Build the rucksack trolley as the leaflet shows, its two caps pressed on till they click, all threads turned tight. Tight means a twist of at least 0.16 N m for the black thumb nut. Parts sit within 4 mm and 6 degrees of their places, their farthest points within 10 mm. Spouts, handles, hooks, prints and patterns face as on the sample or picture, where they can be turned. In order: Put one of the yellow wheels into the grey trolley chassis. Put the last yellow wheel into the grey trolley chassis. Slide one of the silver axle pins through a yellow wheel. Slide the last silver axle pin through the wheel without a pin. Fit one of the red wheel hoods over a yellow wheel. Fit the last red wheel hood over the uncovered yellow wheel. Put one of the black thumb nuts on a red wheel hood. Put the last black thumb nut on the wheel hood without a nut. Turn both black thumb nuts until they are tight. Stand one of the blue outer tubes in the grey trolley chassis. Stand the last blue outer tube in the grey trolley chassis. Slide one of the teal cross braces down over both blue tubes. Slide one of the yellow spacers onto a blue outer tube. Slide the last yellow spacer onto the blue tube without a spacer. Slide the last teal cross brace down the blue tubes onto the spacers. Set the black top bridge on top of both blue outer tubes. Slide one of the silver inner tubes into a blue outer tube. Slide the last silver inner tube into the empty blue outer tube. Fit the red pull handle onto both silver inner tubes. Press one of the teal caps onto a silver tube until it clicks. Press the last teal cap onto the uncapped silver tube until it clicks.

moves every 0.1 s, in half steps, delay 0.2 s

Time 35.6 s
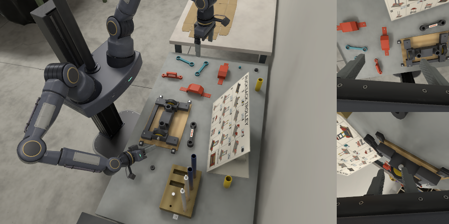C554 R456756382568543559429559538033e352683349 L525677466500600500446500416110e467599516

R504478426518530518500
R506480427519532516500
R509484430519532516500
R512486428518532514500
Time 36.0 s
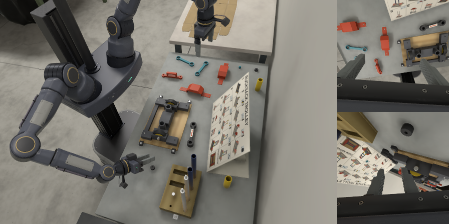C554 R457751366574547549433543560033e352676348 L525677466500600500446500416110e467599516

R513488430518530514500
R515490427520532513500
R520492425519532512500
R527500426520532510500
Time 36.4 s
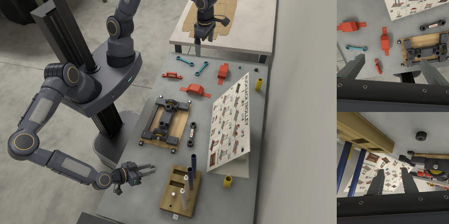C554 R459749353578548540442530576033e354673348 L525677466500600500446500416110e467599516

R535504428520532510500
R544514431521532508500
R550524438519532507500
R553532453515526505500
